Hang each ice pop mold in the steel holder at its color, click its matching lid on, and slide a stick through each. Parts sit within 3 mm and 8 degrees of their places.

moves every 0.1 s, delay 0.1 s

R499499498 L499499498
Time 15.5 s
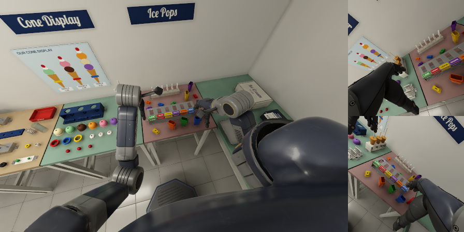C555 R535621334500600500465500594096t515488623i521606624m504606625r487607622l472604602e582625270 L459619344500600500535500406096t515512623i521394624m504394625r487393622l472396602e458623265

B504500500
B513500500
B525500501
L498502503 B536501502
R497502505 L497503505 B544501502
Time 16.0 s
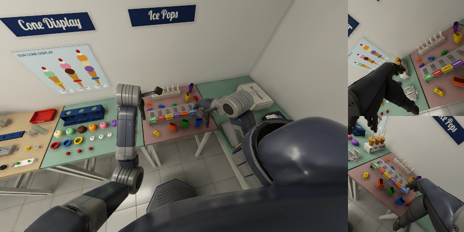C555 R534621334500600500465500594096t515488623i521606624m504606625r487607622l472604602e581625273 L459619345500600500535501407096t515512623i521394624m504394625r487393622l472396602e457623267

B548501501
B547500501
B542500501
B534500501
B523500501
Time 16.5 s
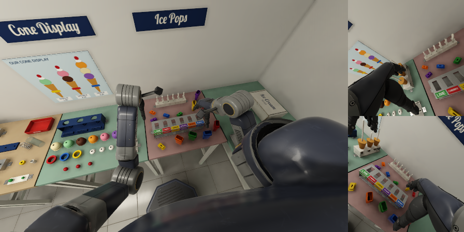C555 R535622333500600499465501594096t515488623i521606624m504606625r487607622l472604602e582625268 L459620343500600499535499406096t515512623i521394624m504394625r487393622l472396602e459623263

B511500501
hold
hold
hold
hold
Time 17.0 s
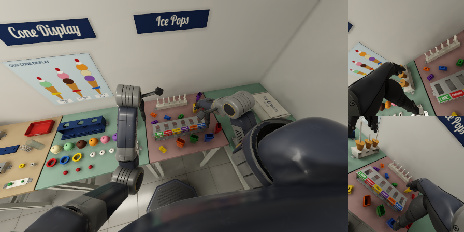C555 R535621333500600500465500594096t515488623i521606624m504606625r487607622l472604602e581625271 L459619344500600500535500406096t515512623i521394624m504394625r487393622l472396602e458623266

hold
hold
hold
hold
hold
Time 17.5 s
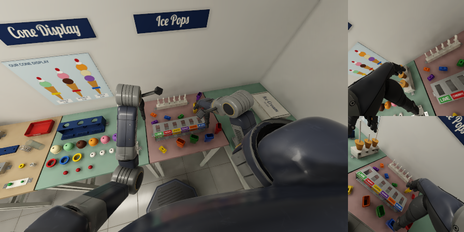C555 R535621333500600500465500594096t515488623i521606624m504606625r487607622l472604602e582625270 L459619344500600500535500406096t515512623i521394624m504394625r487393622l472396602e458623265

hold
R499502499 L499502499
R499506500e500506501 L499506500e500506501
R499511499e502512503 L499512499e500513502
R500517498e501518502 L499517499e500518501
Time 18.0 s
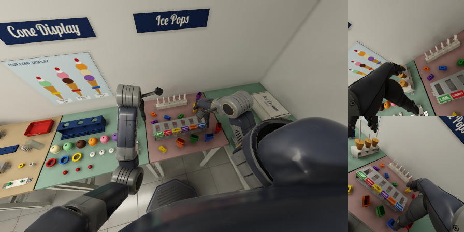C555 R535622334500600500465500594096t515488623i521606624m504606625r487607622l472604602e582625270 L459620344500600500535500406096t515512623i521394624m504394625r487393622l472396602e458623265

R500521498e498521498 L499521498e500521499
R499526498e495524493 L500525498e499522497
R499523498e497522496 L500522498e499521499
R500519499e500520501 L499519499e500520500
R500519499e501519501 L499519499e500519501
